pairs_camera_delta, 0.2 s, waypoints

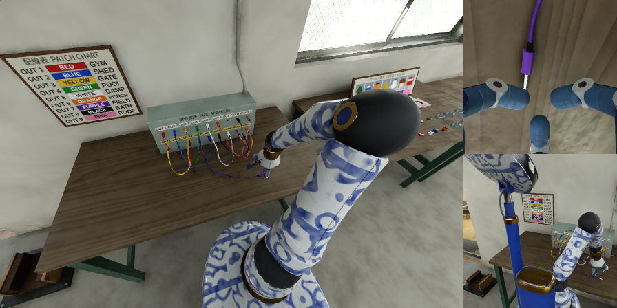R 156 59 796, 3 40 91, 6 -91 40, 22, tips 0 -19 133, 17 9 133, -17 10 133. Base. Camera 706, 0 -66 -75

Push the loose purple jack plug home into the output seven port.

position x=-1 y=+4 z=+0 rotation rx=+1.5 ry=+10.2 rz=+11.6 grip=-1 thumb thumb_x=+0 thumb_y=+0 thumb_z=+0 index index_x=+0 index_y=+0 index_z=+0 middle middle_x=+0 middle_y=+0 middle_z=+0 | base forward=+0 left=+0 turn_left=+0.0
